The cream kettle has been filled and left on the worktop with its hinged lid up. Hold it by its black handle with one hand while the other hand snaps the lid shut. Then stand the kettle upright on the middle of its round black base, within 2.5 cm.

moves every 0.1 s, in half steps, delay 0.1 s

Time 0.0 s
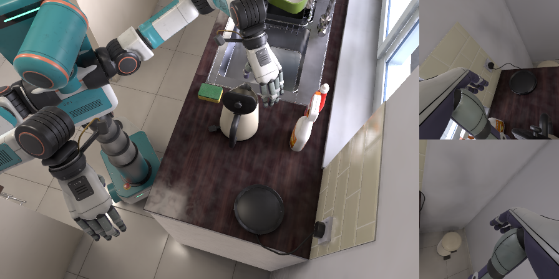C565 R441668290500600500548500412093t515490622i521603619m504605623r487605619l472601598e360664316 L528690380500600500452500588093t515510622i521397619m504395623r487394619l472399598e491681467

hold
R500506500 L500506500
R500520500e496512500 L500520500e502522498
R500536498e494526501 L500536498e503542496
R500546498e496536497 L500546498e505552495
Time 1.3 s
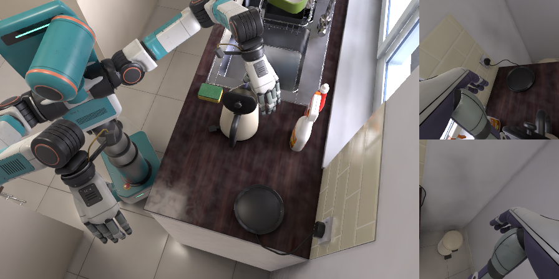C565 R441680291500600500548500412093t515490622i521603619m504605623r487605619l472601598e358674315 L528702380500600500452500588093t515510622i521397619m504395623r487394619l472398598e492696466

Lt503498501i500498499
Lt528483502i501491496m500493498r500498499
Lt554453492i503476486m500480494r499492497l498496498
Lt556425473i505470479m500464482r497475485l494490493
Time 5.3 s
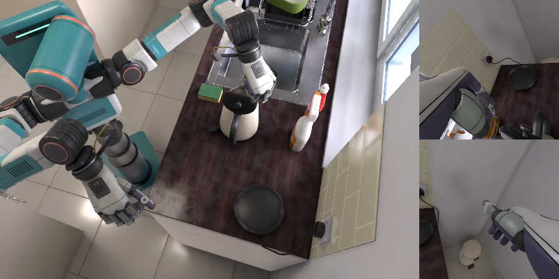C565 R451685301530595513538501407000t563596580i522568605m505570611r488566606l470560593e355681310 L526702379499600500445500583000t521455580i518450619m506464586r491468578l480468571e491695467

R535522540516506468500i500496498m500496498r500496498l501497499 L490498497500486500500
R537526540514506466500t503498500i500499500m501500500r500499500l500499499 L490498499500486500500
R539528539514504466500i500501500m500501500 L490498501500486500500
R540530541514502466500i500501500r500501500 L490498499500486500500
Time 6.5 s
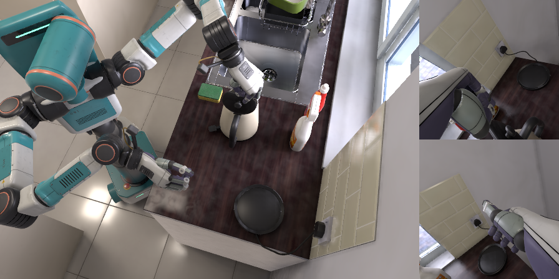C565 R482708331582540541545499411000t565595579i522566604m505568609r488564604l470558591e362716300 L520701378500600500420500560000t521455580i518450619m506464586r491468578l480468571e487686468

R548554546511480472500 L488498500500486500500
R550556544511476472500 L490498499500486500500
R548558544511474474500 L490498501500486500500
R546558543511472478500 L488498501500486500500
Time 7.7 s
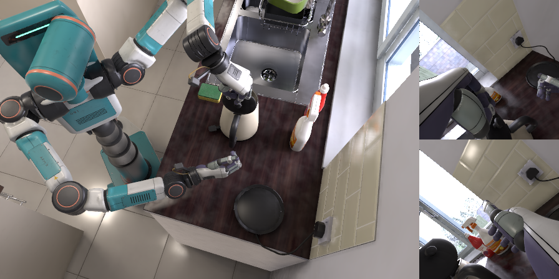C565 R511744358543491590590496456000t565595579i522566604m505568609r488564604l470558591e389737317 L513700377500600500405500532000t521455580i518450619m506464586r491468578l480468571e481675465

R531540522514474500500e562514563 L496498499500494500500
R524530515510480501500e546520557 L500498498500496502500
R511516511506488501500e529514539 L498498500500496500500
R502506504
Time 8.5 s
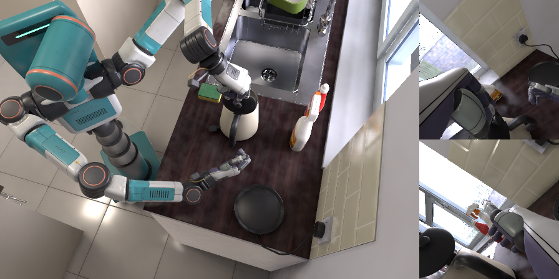C565 R516751362529483594596500471000t565595579i522566604m505568609r488564604l470558591e400741329 L513701377500600500404500529000t521455580i518450619m506464586r491468578l480468571e480673464

hold
R498498500 L496496501
R498496502
hold
hold
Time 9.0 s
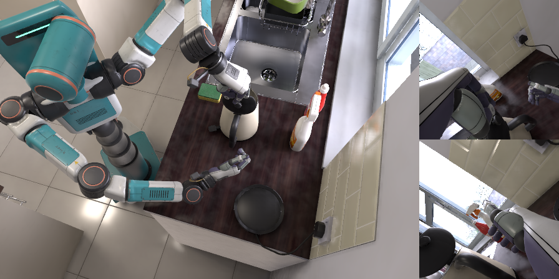C565 R515751362529483594596500471000t565595579i522566604m505568609r488564604l470558591e400741328 L512700377500600500404500529000t521455580i518450619m506464586r491468578l480468571e480673464

hold
R502502518
R505504538
R507504556
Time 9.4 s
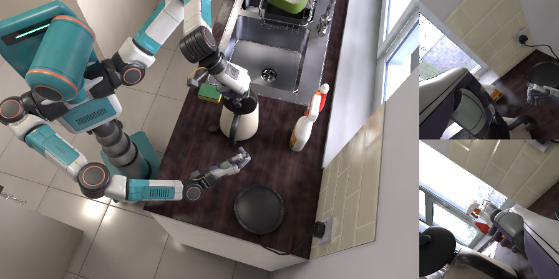C565 R516752366529483594596500471000t565595579i522566604m505568609r488564604l470558591e401741329 L512700377500600500404500529000t521455580i518450619m506464586r491468578l480468571e480673464

R508506563
R503504558
R500502546
R499500540
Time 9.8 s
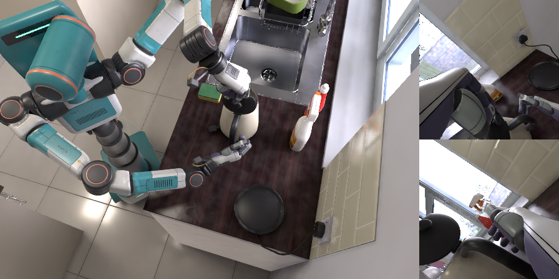C565 R517753378529483594596500471000t565595579i522566604m505568609r488564604l470558591e402744332 L512700377500600500404500529000t521455580i518450619m506464586r491468578l480468571e480673464

R497500537
R494500533
R494500529
R496498517
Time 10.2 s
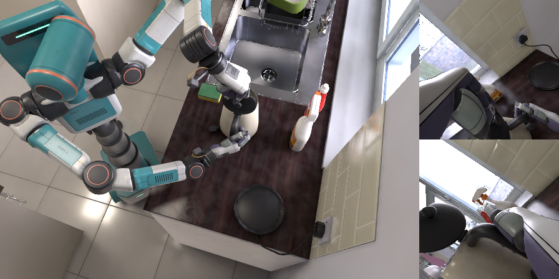C565 R516753386529483594596500471000t565595579i522566604m505568609r488564604l470558591e402746332 L512700377500600500404500529000t521455580i518450619m506464586r491468578l480468571e480673464

hold
hold
hold
Ri500491495m500490494r501491494l501493495 L500508502
Ri499488492m500487491r501487492l502490493 L500518502
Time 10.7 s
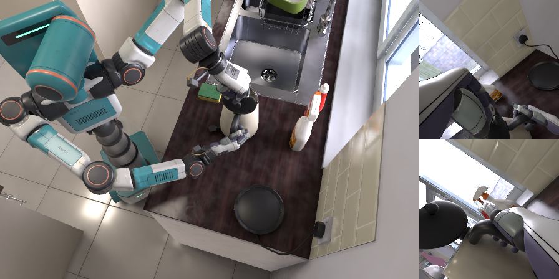C565 R516753386529483594596500471000t565595579i522566604m505568609r488564604l470558591e402746332 L512700377500600500404500529000t521455580i518450619m506464586r491468578l480468571e480674464

R500500502i499488492m500487491r501488491l502491493 L500522500
Ri499488490m501487489r500488490l501490492 L498520500
Ri500488489m501487488r500488488l501490491 L498520502
Ri500488488m500487486r500488487l501490490 L500520502
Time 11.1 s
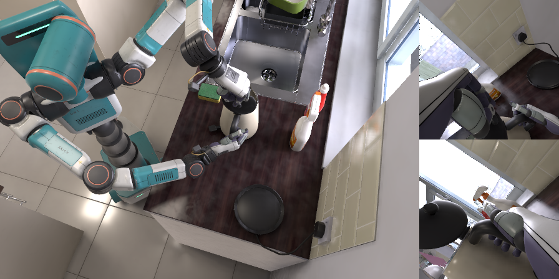C565 R516753386529483594596500471000t565595579i522550593m505551597r489547592l472545582e402746332 L512705377500600500404500529000t521455580i518450619m506464586r491468578l480468571e481676465

Rm500492491 L500522502
Rt499501500i500501500m499500500r500501500l500501500 L500522502
Rt498501500i500500499m500500499r501500500l500501500 L500520502
Rt497502500r500500499 L498520500
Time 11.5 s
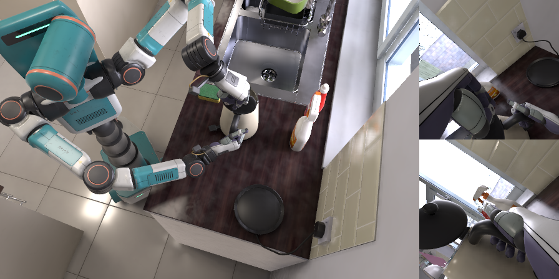C565 R516753386529483594596500471000t565596579i521543585m505542588r489540584l473539575e402746332 L513710378500600500404500529000t521455580i518450619m506464586r491468578l480468571e483679466

Rt496502500i500499498r500500499 L500520500
Rt495502499r500500499 L500520502
Ri500499498m500499498r500499498 L498520502
Rl500500499 L498520502
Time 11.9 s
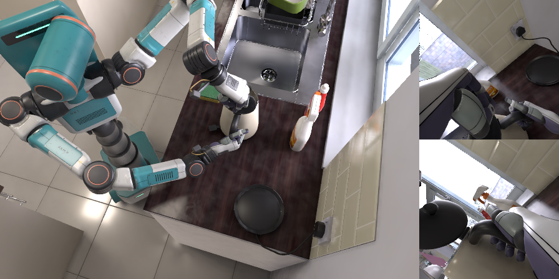C565 R516753386529483594596500471000t560598579i521543585m505541586r489539583l473539574e402746332 L513715378500600501404500529000t521455580i518450619m506464586r491468578l480468571e484681467

Rm500499498 L500520502
Rm500499498r500499498 L503518506
Rm500499498 L507512523
Rm500499498l500500499 L511506541
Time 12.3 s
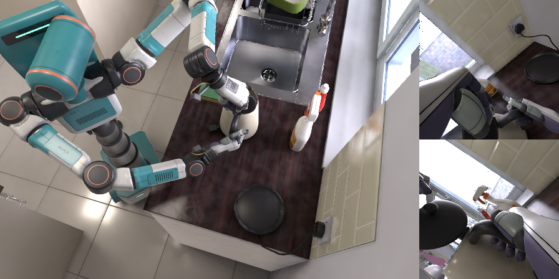C565 R516753386529483594596500471000t558598578i521542584m505540584r489538580l473539574e402746333 L513719379500600501404500529000t521455580i518450619m506464586r491468578l480468571e485686469

Rt498501500i500500499m500500499l499500500 L515500553
L516500561500500500500
Ri500499498m500499497r500499498l500500499 L518506566
L519514568
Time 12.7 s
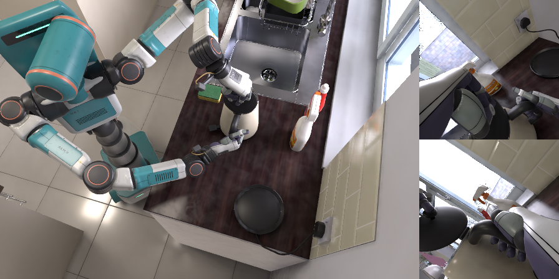C565 R516753386529483594596500471000t557599578i521543585m505540582r489537579l472539573e402746332 L517720391500600500404500529000t521455580i518450619m506464586r491468578l480468571e483696480

L516524561
Rm500499497r500499498 L513532553
Rm500500499r500500499 L511534541
L508534529
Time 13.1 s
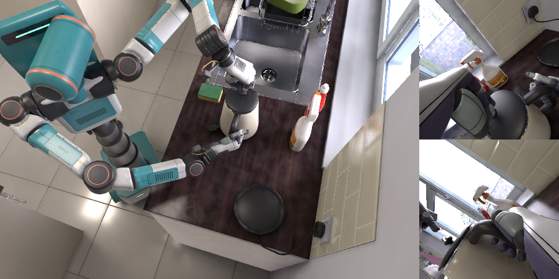C565 R516753386529483594596500471000t557599578i521542584m505538579r489536577l472539572e402746333 L521726404500600500404500529000t521455580i518450619m506464586r491468578l480468571e474697490

Rt502499500m500500499r500500499 L504530516
Rt504498501i500499497m500499497r500499498l500500499 L501524508
Rt506497501i500500498m500500499r500500499 L501526504
Rm500500499r500500499 L499530504
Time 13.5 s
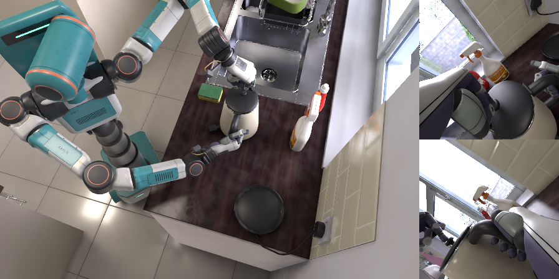C565 R516753386529483594596500471000t559598579i521542584m505538578r489536575l472539572e402746333 L522731407501600499404501529000t521455580i518451619m506464586r491468578l480468571e471698492

Rt504498501i500499498m500500498r500500499
Ri500499497 L497530508
Rr500500499
Ri500498496m500499496r500499497l500499498 L497530508i499496501
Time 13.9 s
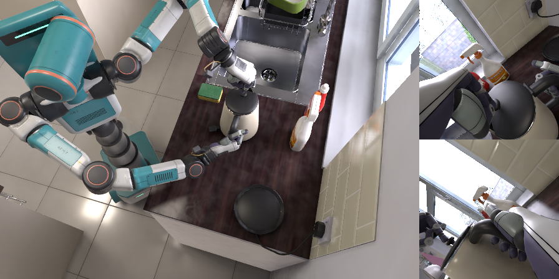C565 R516753386529483594596500471000t564596580i521542583m505538578r489536574l472539571e402746332 L522731406502600498404502529000t521455580i518453618m506464586r491468578l480468571e471698493

Rr500499497 L497526508i499495502
Rm500499496r500499497 L497508506i499494502
Ri500499496m500499496r500499497l500499498 L499482506i499494502
Rm500499496r500500497 L503446510
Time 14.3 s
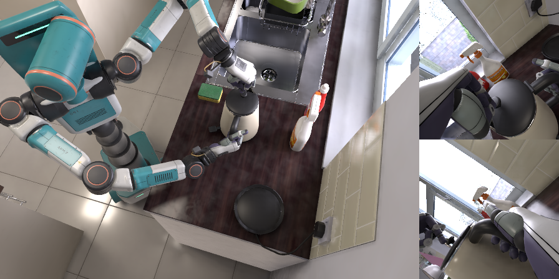C565 R516753385529484594596500471000t565595580i521541582m505537576r489535572l472538570e402746332 L522731407500600499404500529000t521455580i518452618m506464586r491468578l480468571e471698492

R499496508i500499496m500499496r500500497 L504414518
R499484508504500498500m500499496r500500497l500500498 L509416541i500502499
R501468506507500493500 L518430566i500503499
R502454502507502491500m500500496r500500497 L523444584
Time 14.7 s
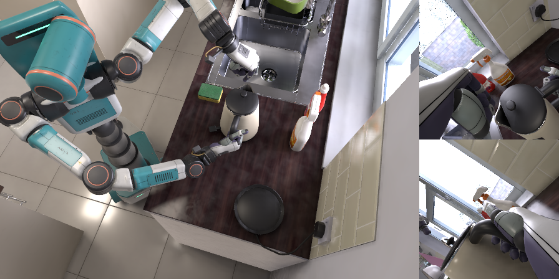C565 R517752386529482594595499470000t564595580i521541581m505536575r489534571l472537568e402746332 L524715414500600500404500529000t521455580i518450619m506464586r491468578l480468571e468696493

R501446492507504493500t499501500r500500497l500500498 L523452590i500502500
R498442472507506495500t495502499m500500495 L523458588
R500444452506510497500r500500497 L520462580i500499500
R501458427506518497500t496502499m500500495r500500497l500500498 L516472562i500498501
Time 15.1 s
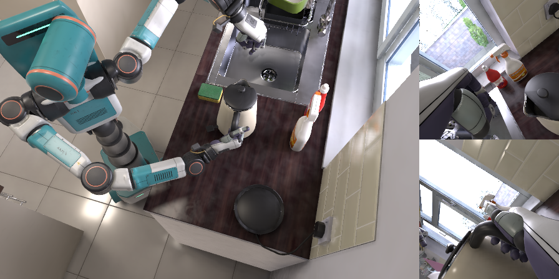C565 R517742382532479592594496466000t561597579i521541582m505535574r489533570l473537568e400743329 L530705433500600499404500529000t521455580i518452619m506464586r491468578l480468571e462697498

R499474413506524497500t495502499r500500497 L509480541
R500490403504528499500i501499495r500500497 L503490520
R500494403506530499500t496502499m501500495r500500497l500500498
R498496405506530499500e472536487 L498498500
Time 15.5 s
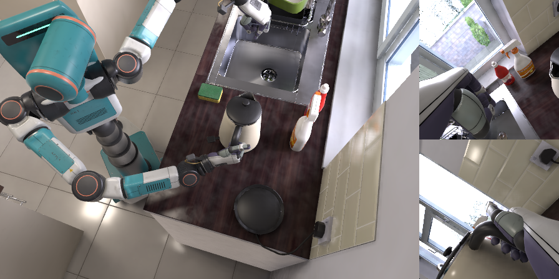C565 R519738361549480585586495449000t556599578i521541582m505535574r489532569l473537568e393748323 L532702441500600500404500529000t521455580i518450619m506464586r491468578l480468571e461697499

R498494407506530497500r500500497e475530491
R498492407506530497500t499500500i500499494m500500495l500500498e482532498
R500494407506530497500r500500497e487538506
R500492407506530497500r500500497e493538511
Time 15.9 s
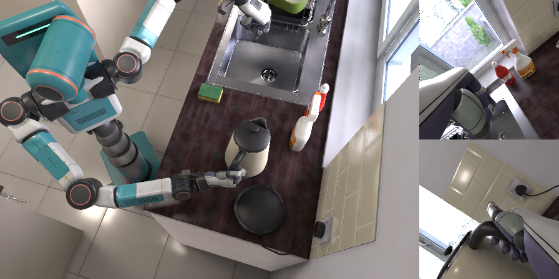C565 R519739339567479571572496431000t554600578i521540582m505534574r489532569l473536567e389754321 L532701441500600500404500529000t521455580i518450619m506464586r491468578l480468571e461697499

R500492407506532497500m500500495l500500498e498538518
R501494409505530495500r500500497e505534526
R501494413505528495500e512528531
R503494425506526497500l500500498e516520528
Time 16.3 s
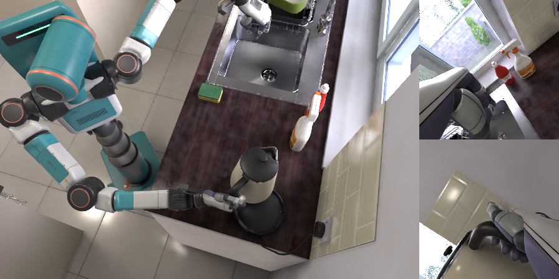C565 R520740318581479554554496416000t554600578i521540582m505534573r489532568l473536567e389760325 L532701441500600500404500529000t521455580i518450619m506464586r491468578l480468571e461697499

R503492441506522497500e515508522
R501490458505516495500r500500497e514498512
R501488474503510496500l500500498e509492505
R499488490503506496500e506492501
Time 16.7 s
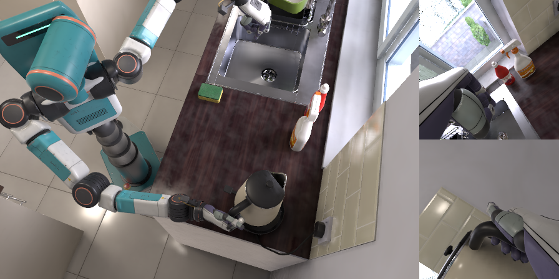C565 R521740304589479541542496409000t554600578i521540582m505534573r489532568l473536567e391760327 L532702441500600500404500529000t521455580i518450619m506464586r491468578l480468571e461697499

R498488500e502498504
Rl500500498e502500504
R497490504505500495500
R497490504505500493500i500499494r500500497 L496498502
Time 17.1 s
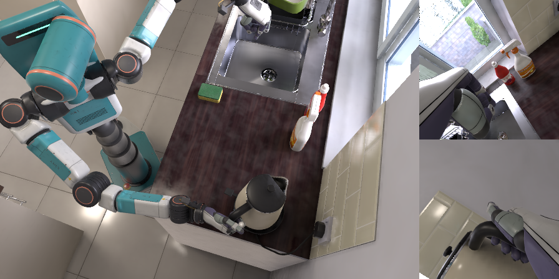C565 R521740303589479540540497408000t554600578i521540582m505534573r489532568l473535566e391759327 L532702441500600500404500529000t521455580i518450619m506464586r491468578l480468571e461697499

Rl500500498
hold
hold
R497492504505500495500l500500498
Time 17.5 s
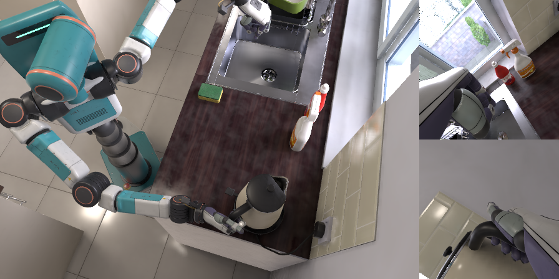C565 R521740303589478540540497408000t554600578i521540581m505534573r489531568l473535566e391759327 L532702441500600500404500529000t521455580i518450619m506464586r491468578l480468571e461697499

Rr500500496
hold
Rm501500495l500500498
hold
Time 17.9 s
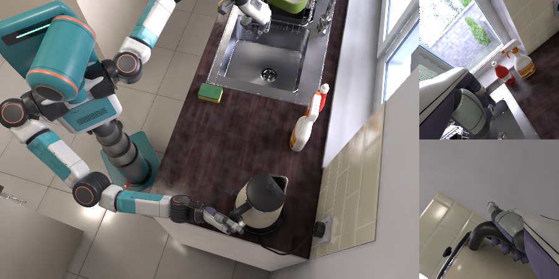C565 R521740303589477539540497408000t554600578i521540581m505534573r489531567l473535566e391759327 L532702441500600500404500529000t521455580i518450619m506464586r491468578l480468571e461697499

hold
R504502499
R512514497501500496500l500500498
R509516495m500500495 L496498502
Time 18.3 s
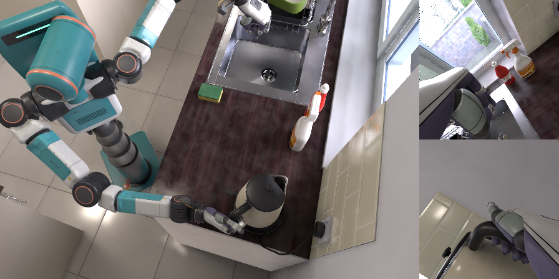C565 R523742303589477540540497408000t554600578i521539581m505533573r489531567l473534565e393755326 L532701441500600500404500529000t521455580i518450619m506464586r491468578l480468571e461697499

R504514498
R498510500503500496500e506488501
R498510502l500500498e502488500
R498508500502500500500m500500494e502492500
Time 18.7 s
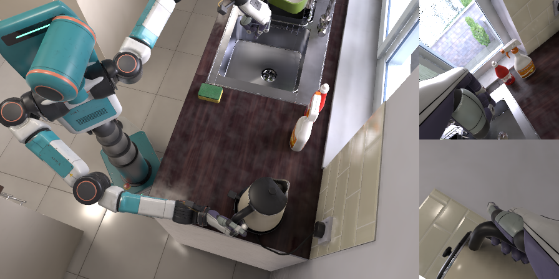C565 R524747302589477540540496409000t554600578i521539581m505533573r489531567l473534565e394752326 L532702441500600500404500529000t521455580i518450619m506464586r491468578l480468571e461697499

R498506502i501499494e500496502
R498504500502502500500t502500500
Rt504499501
R498504498504500499500t507497501
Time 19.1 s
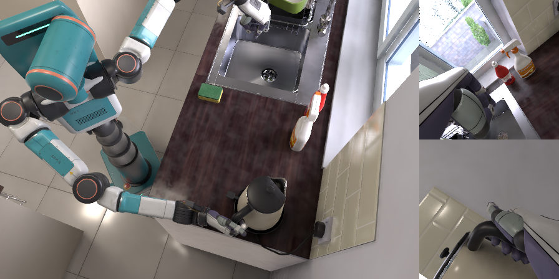C565 R524748302589479540540495408000t556600578i521538580m505533572r489531567l473534565e395751326 L532701441500600500404500529000t521455580i518450619m506464586r491468578l480468571e461697499

Rt507496502i500499495l500500498
hold
Ri500499495m500500495
R500494500504500498500t502499500i500499495
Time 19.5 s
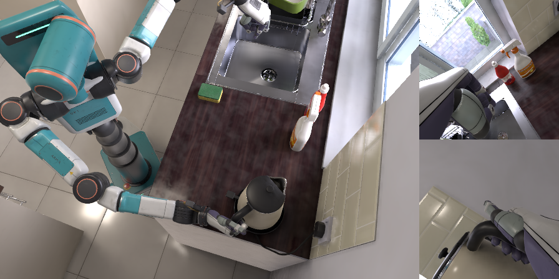C565 R524748302589479540540496408000t563596580i521538579m505532571r489531567l473534564e395751326 L532701441500600500404500529000t521455580i518450619m506464586r491468578l480468571e461697499

Rm500500495
Ri500499495m500501494r500500497
Rl500500498
Ri500499494m500501494r500500496
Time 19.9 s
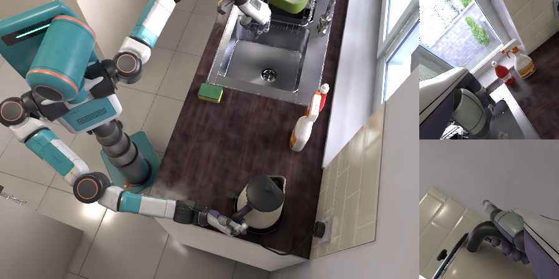C565 R524748303589479540540496408000t564596579i521537579m505532571r489530566l473534564e395751326 L532701441500600500404500529000t521455580i518450619m506464586r491468578l480468571e461697499

R500494500504500498500
hold
R498494502l500500498
hold
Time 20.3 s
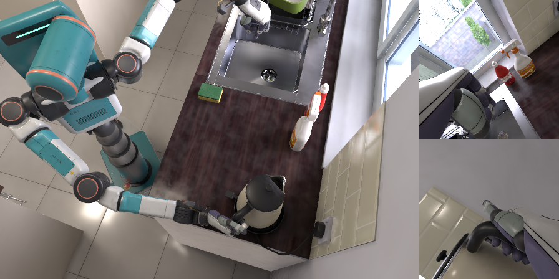C565 R524748302589478540540496408000t564596579i521537578m505532571r489530565l473533564e395751326 L532701441500600500404500529000t521455580i518450619m506464586r491468578l480468571e461697499

R496498501500500500500m500501495l500500499
Ri500504505m500504509r500502508l500502506
R498498500i501518520m500520529r499520532l498514521
Ri501532526m500539539r498538540l497525526
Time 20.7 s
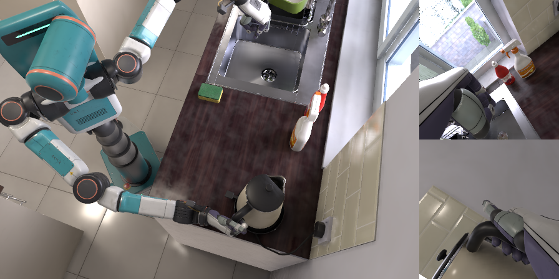C565 R524748302589479540540496408000t565595579i521539582m505534575r489531570l473534567e395751326 L532701441500600500404500529000t521455580i518450619m506464586r491468578l480468571e461697499

Ri501529520m500539531l497523521
R501502504500500500500i501517510m500525515r499522512l498514510
Ri500510504m500512505r500510504l499509504
Rl499506502
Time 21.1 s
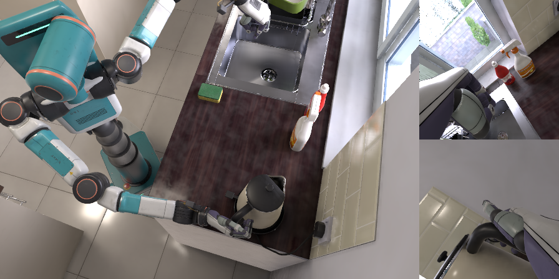C565 R524747302589479540540496409000t565595579i522569606m505573612r488567606l470558592e395751326 L532701441500600500404500529000t521455580i518450619m506464586r491468578l480468571e461697499

R500500500
R492504485498500502500i500501500
R484508470
R481504460
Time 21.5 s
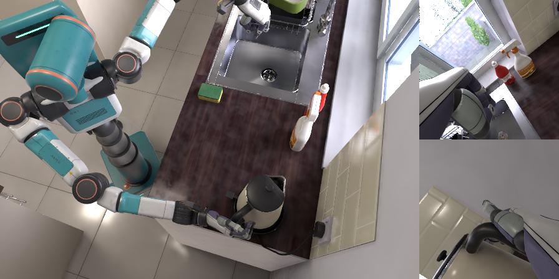C565 R523748300589480541540495409000t565595579i522574607m505576613r488571608l469563593e394750324 L532701441500600500404500529000t521455580i518450619m506464586r491468578l480468571e461697499

R481500460
R474498457
R468498456
R461496450
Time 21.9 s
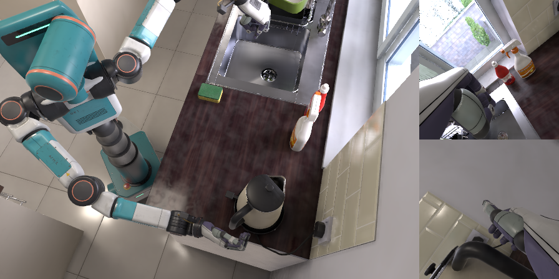C565 R518749291589480540540495409000t565595579i522573607m505576613r488571608l469563593e390747320 L532701441500600500404500529000t521455580i518450619m506464586r491468578l480468571e461697499

R455492447
R449486446
R447484448
R457484459
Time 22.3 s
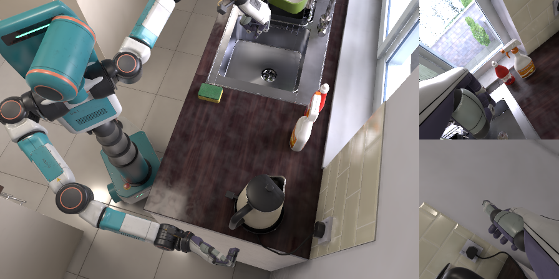C565 R508747279589480540540496409000t565595579i522573607m505576613r488571608l469563593e381744312 L532701441500600500404500529000t521455580i518450619m506464586r491468578l480468571e461697499

R471488475
R487494490
hold
hold
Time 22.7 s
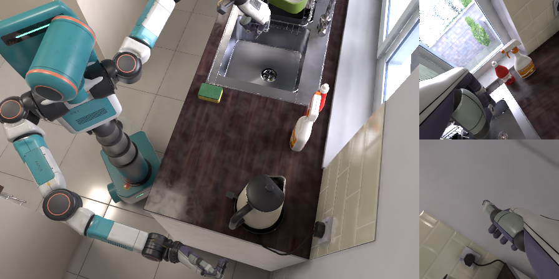C565 R502745274589480540540496409000t565595579i522573607m505576613r488571608l469563593e378743309 L532701441500600500404500529000t521455580i518450619m506464586r491468578l480468571e461697499

hold
hold
hold
hold
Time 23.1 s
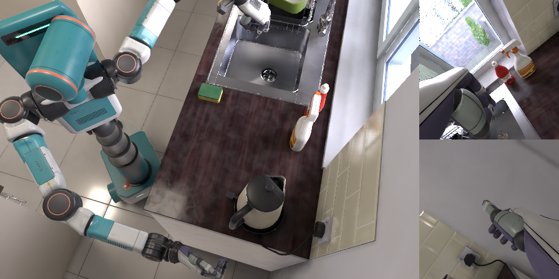C565 R502745274589480540540496409000t565595579i522573607m505576613r488571608l469563593e378743309 L532701441500600500404500529000t521455580i518450619m506464586r491468578l480468571e461697499

hold
hold
hold
hold
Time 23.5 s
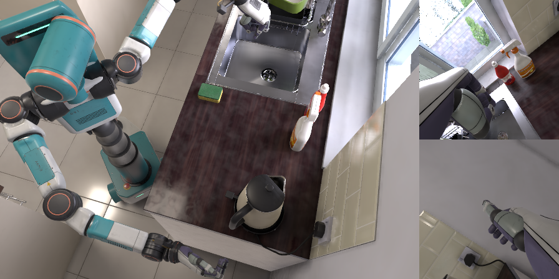C565 R502745274589480540540495409000t565595579i522573607m505576613r488571608l469563593e378743309 L532701441500600500404500529000t521455580i518450619m506464586r491468578l480468571e461697499

done
